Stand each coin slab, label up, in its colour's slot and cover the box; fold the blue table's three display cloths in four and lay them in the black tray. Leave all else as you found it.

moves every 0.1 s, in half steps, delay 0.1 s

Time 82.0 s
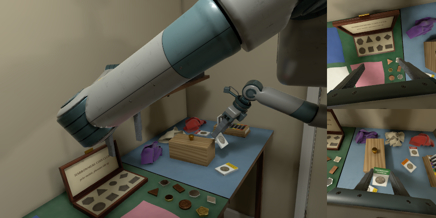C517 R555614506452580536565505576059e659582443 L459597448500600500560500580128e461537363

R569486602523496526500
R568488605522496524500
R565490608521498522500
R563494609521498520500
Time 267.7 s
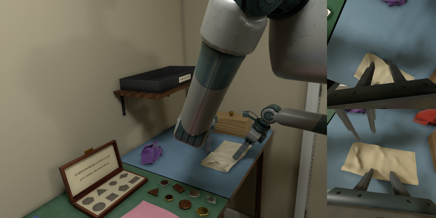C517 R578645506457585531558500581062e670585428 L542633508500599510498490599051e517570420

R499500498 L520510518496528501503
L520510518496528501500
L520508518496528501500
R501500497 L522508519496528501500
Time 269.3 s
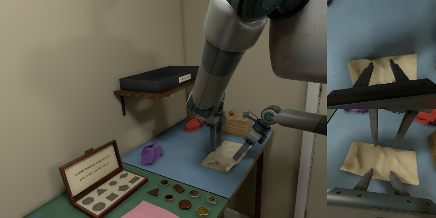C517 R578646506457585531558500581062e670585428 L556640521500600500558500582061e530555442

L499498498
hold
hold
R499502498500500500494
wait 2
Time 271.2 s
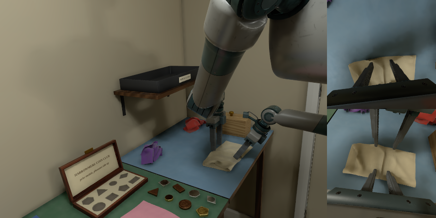C517 R578646506457585531558500581037e670585428 L556640521500600500559500581061e531555442

hold
R501502497500500500494
hold
R501502497499500498493
hold
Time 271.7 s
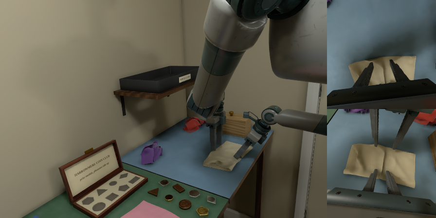C517 R578646506456584531558500581031e671585428 L556640521500600500559500581061e531555442

R499502498499500498494
hold
hold
R500502496500500500494
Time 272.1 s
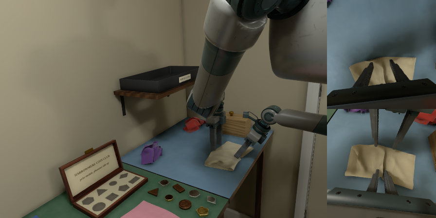C517 R578646506457585531558500581019e670585428 L556640521500600500559500581061e531555442

hold
hold
hold
R499502498500500500493
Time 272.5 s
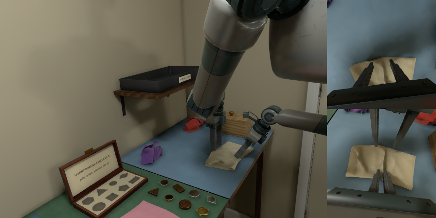C517 R578646506457584531558500581013e670585428 L556640521500600500559500581061e531555442

R499502498500500500493
hold
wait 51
L501504497
L503510497
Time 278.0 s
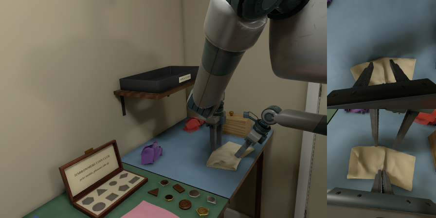C517 R578646506456584531558500581005e670585428 L556640521500600500559500581061e531555442

L506518498
L506524498
L504524499
L503522497
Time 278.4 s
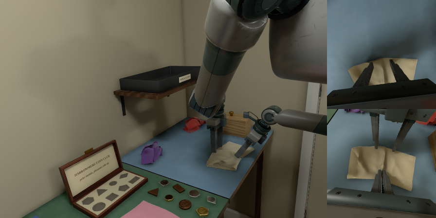C517 R578646506456584531558500581005e670585428 L557644521500600500559500581061e533555443

L501516497
L501512497
L499508498
L499504498
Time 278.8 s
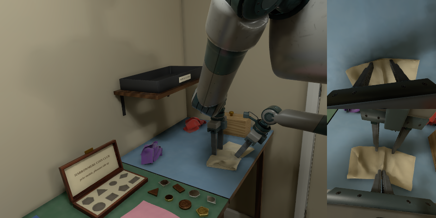C517 R578646506456584531558500581005e670585428 L557647521500600500559500581061e535554443

hold
hold
L499502498500500500494
hold
hold
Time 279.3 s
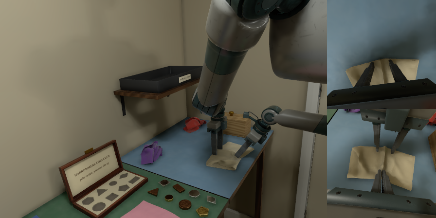C517 R578646506456584531558500581005e670585428 L558647522500600500559500581055e535554443

L499502496
L499502496500500500494
hold
L499502496500500500494
hold
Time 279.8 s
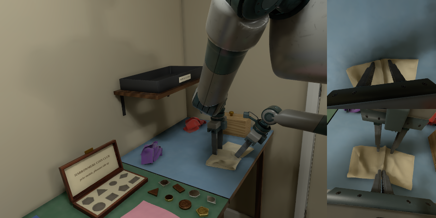C517 R578646506456584531558500581005e670585428 L558647522500600500559500581049e535554444

L499502496500500500493
hold
L499502496500500500494
hold
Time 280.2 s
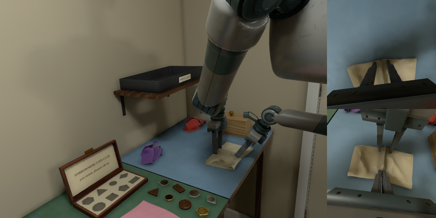C517 R578646506456584531558500581005e670585428 L558647522499600500559500581037e535554444

L499502496500500500493
hold
L499502496500500500494
hold
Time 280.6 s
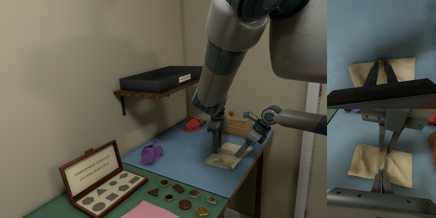C517 R578646506456584531558500581005e670585428 L557647522499600500559500581024e535554444

L499502496500500500494
hold
L499502496500498500493
L499502496500498500493
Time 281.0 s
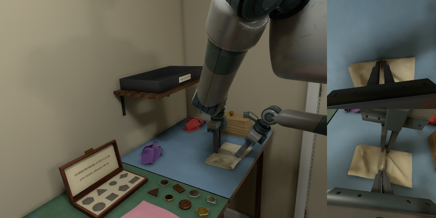C517 R578646506456584531558500581005e670585428 L557647522499600500559500581013e535554444

hold
hold
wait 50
R501496497 L500496496
R501488497499502498500 L500488496500502500500
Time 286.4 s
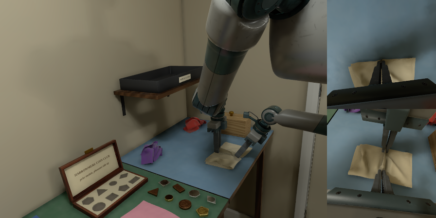C517 R578646506456584531558500581005e670585428 L557647522499600500558500581004e535554444

R499476498 L500476496
R499464498500502500500 L499464496
R499458498500502500500 L499460496500502500500e477498500
R499458498 L499458496e477496502
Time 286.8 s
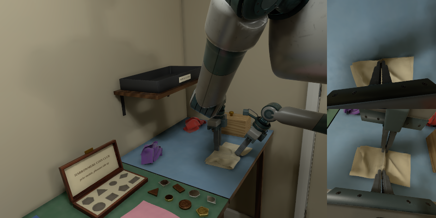C517 R578642506457585531559500581004e670585428 L557643521499600500559500581004e533555442

R499460498500502500500 L499458498499504498500e480494503
R499458498 L499458498
R499458498500502500500 L499456496
R499454496 L500454496
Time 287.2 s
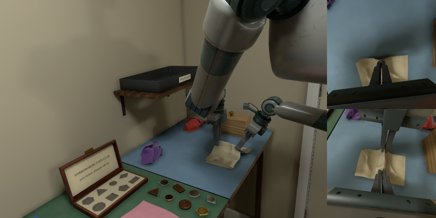C517 R578635506457585532560500580004e670585429 L557637522500600500560500580004e529555442

R499450496499500498500 L500450494499498498500
R499446496499498496500 L498446494
R499444498499496496500 L498442494499496496500
R499442498499496496500 L498442494497496497500
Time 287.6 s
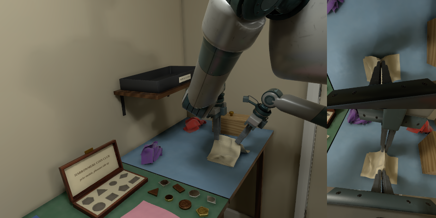C517 R578626506458585531560500580004e670585430 L557628521501600500560500580004e526555442

R499442498497496497500 L498442494497496497500
R501442497497496497500 L498442494497496497500
R500442500499494498500 L498442494
R501444497499494498500 L500442494499496496500
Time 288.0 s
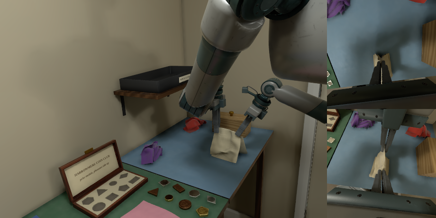C517 R578617506459587529558500582004e669585435 L557618521503600498558500582004e524554442

R499452498499496498500 L500450494499496498500
R499462496 L498462494497496499500
R499476496499498498500 L498478494
L499488496
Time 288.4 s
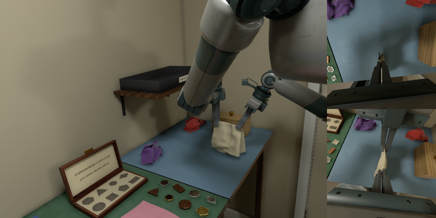C517 R578609506459587528556500583004e668584440 L557611520504600497556500583004e523553443

hold
hold
hold
hold
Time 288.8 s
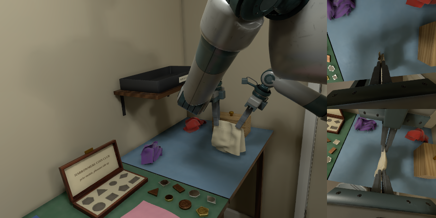C517 R578608506459587527555500583004e668584441 L557610520504600497556501583004e523552444

hold
hold
hold
R499498496
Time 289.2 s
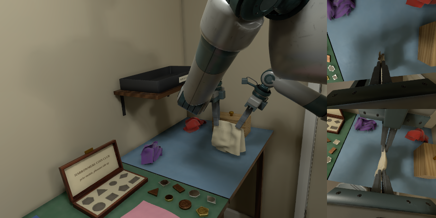C517 R578608506459587527555500583004e668584441 L557610520504600497556501583004e523552444

hold
hold
hold
hold
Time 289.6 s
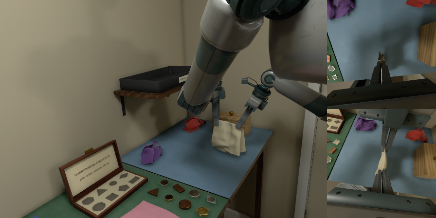C517 R578608506459587527555500583004e668584441 L557610520504600497556501583004e523552444

hold
hold
hold
hold
R496490501501496497500 L495490498503494497500e486498497
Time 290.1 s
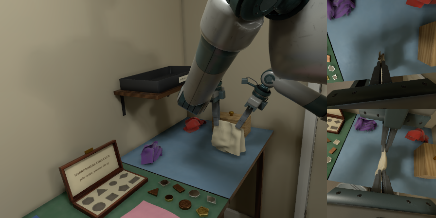C517 R578608506459587527555500583004e668584441 L557610520504600497556501583004e523552444

R491482505505490496500 L488480496507490495500
R487470511510484492500 L478468498510482492500
R484460515513478491500 L473460496513478489500
R481452518515474490500 L471454496515474488500
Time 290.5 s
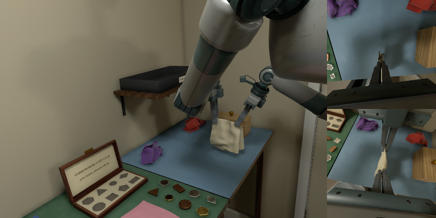C517 R577605507460588528550495586004e667583445 L555606520507600501550496587004e519553442

R479452519515472490500e482486565 L471452496515472488500
R479452519515472490500e479484564 L471452496515472490500
R479452519515472490500e481482563 L471452496515472490500
R477450519516472492500e483480562 L471452496516472492500
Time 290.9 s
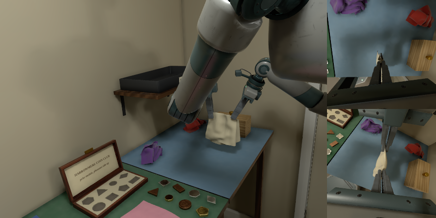C517 R573597511461587529535485592004e665581455 L550599520513598512535484593004e514557436

R477450518517472494500 L471450496517472494500
R476450520519472493500 L471452496519472493500
R476452520519472495500 L471452496519472493500
R476452520519472495500 L473452496519472493500
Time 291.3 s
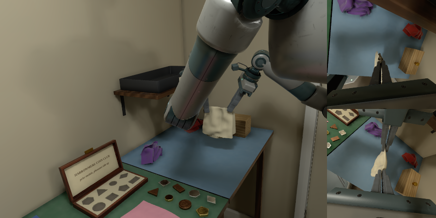C517 R569589515460586531518474595004e662578465 L545591520515596524518473595004e510560431

R475452518518472497500 L473450496518472495500
R476450520518472497500 L473450496518474497500
R476452520518474497500 L474452495518474497500
R481466512513482499500 L481468496
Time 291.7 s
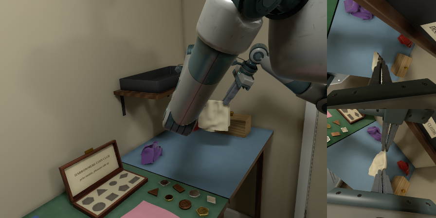C517 R565581519457584534502463593004e661573475 L540582520513592537501463593004e509563426

R491482504506490500500 L490482497
hold
hold
R499498498
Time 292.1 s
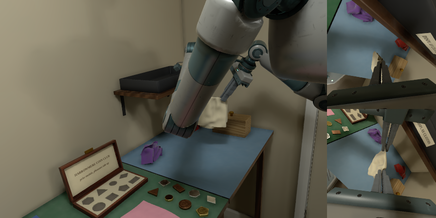C517 R564578520455582535496459591004e661571479 L538579520511591541496459591004e509564424

hold
hold
hold
hold
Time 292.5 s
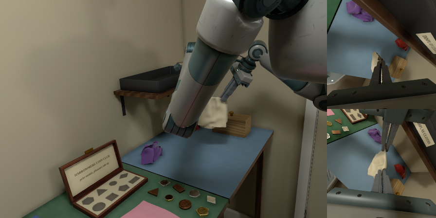C517 R564578520455582535496459591004e661571479 L538579520511591541496460591004e509564424

hold
R491478504508492499500 L492478497508490499500
R482456509515484499500 L483456496515484499500
R476436511522480500500 L478436493522480500500e490504491
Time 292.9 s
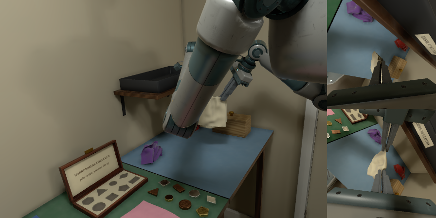C517 R563577521454582535493457590004e661571479 L538578520510590543493458590004e509564424

R476424509522480502500 L476426492522480502500
R475418507524482501500 L477418492524482501500
R475412507525482503500e473472542 L477412492524482501500
R477410507525484503500e473472540 L480408493525484503500
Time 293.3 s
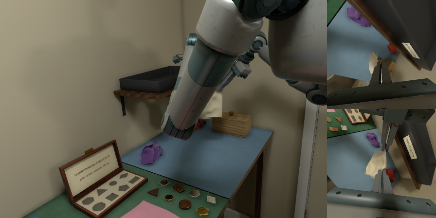C517 R559564523450576540484446582004e658566487 L534565519504583555484446583004e508565423

R476408505524484506500e475470540 L480408493526484505500
R476408505524484506500e475466540 L479408491526484505500
R474410506524484506500 L479408491524484506500
R474410506524484506500 L479408491524484506500
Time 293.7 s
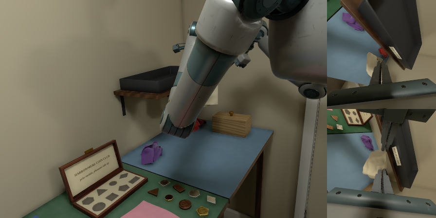C517 R555549525444569546478434572004e654561494 L530550518497574567478434572004e507564424

R474410506524484508500 L480408493524484508500e491480521
R475408503524484508500 L479408491524484508500e489478521
R475408503525484510500 L481408490524484508500e489476526
R474408504523486510500 L481408490523484508500e492474529
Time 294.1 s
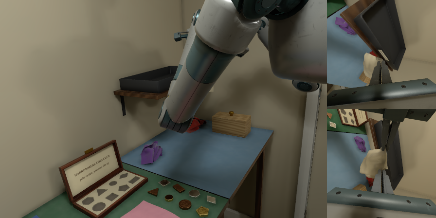C517 R550534526437560549474424559004e651555501 L527534517487564576474424559004e506561427

R474410504523486510500 L479410491523484510500e493472531
R470412505521484511500 L476412494521486511500e490468530
R464420507519484510500 L472420494519486510500e487468528
R453434512514484508500 L461432498514486508500e481468524
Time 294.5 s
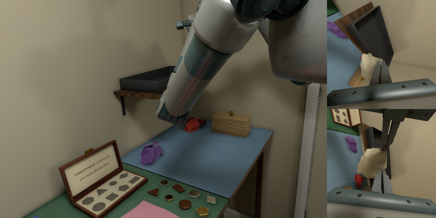C517 R546519527429549551474415546004e648549506 L523519516477552582474415547004e504556432

R439448515508486503500 L448448503508484503500e479472519
R425464518503486501500 L432466507502484499500e474474510
R416478522499486498500 L423478511499484498500e470476505
R411484524497484497500 L417486513497484497500
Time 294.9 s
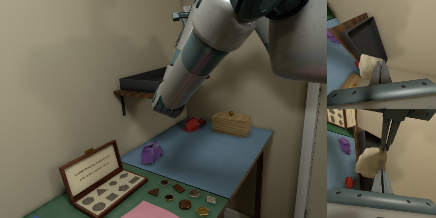C517 R535510531424546546472413541004e642543511 L514511518468548582472413541004e501551436

R411488524494484496500 L417488513494486496500
R411488524494484496500 L418486515494486496500
R411488524494486496500 L418488515496486495500
R411486524496486495500 L418488515496484495500e468474501
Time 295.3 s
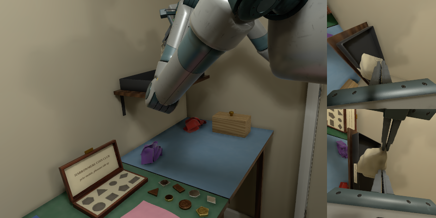C517 R520509536422550537466415541004e632538514 L500509521463552577466415541004e496547437

R411486524496486495500 L418488515496484495500
R411488524496486495500 L418488515496484495500
R412488523497486497500e430460501 L421488513496486495500
R426490520497488497500 L433488511497488497500
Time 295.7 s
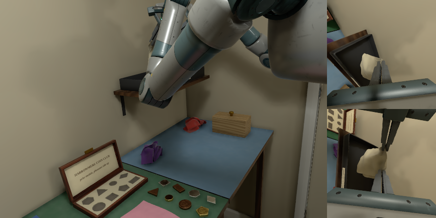C517 R504507541420553529460418540004e621530516 L485508524458555572460418540004e492543438

R443492513497490499500 L449490507497490497500
R467494508 L469492503
hold
R499496498500500500500
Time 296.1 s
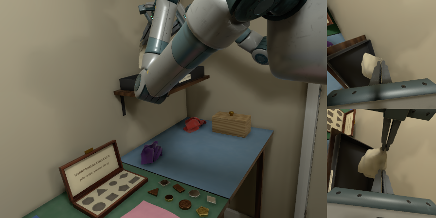C517 R494506544420554524457419539004e612525516 L477507526455558568456419539004e489539439

hold
hold
hold
hold
